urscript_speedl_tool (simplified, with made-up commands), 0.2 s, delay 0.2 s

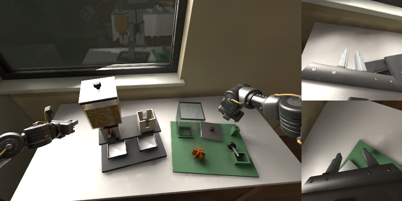R 458 653 551, 41 83 37, 68 -1 -73, 64. L -391 587 459, 7 62 78, 100 0 -9, 20. Base. Camera 757, 0 69 72, 100 0 0

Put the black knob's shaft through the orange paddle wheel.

right: speedl(in_tool([-0.054, 0.048, -0.066, 0.11, -0.44, -0.45]), a=5)
right: rq_move(108)
left: speedl(in_tool([0.000, 0.000, 0.000, 0.00, 0.00, 0.00]), a=5)
left: rq_move(208)
set_base([0.000, 0.000, 0.00])
